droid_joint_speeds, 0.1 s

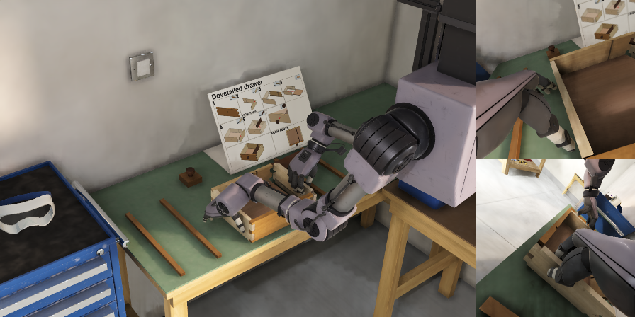R joints 32 -4 55 34 -85 -91, 540 -127 60, 2 1 -100, 0 100 1, 5, tips 16 36 124, 21 57 125, 5 56 125, -11 54 121, -29 52 109. L joints 22 -6 60 15 -46 0, 601 147 39, -2 -34 -94, -100 1 1, 96, tips 15 12 123, 26 -106 124, 5 -106 125, -16 -106 122, -40 -102 103. Torso joints 575. Base. Camera -543 1155 1281, 62 -56 -55, -67 -74 1

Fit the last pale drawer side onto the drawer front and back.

[0.03, -0.02, -0.06, -0.01, 0.03, -0.01, 1.00, 0.000, 0.000, 0.000, 0.000, 0.000, 0.000, 0.000, 0.000, 0.000, 0.000, 0.000, 0.000, 0.000, 0.000, 0.000, -0.01, -0.01, 0.02, -0.02, -0.01, 0.01, 0.00, 0.000, 0.000, 0.000, 0.000, 0.000, 0.000, 0.000, 0.000, 0.000, 0.000, 0.000, 0.000, 0.000, 0.000, 0.000, 0.000, 0.000, 0.000, 0.00]
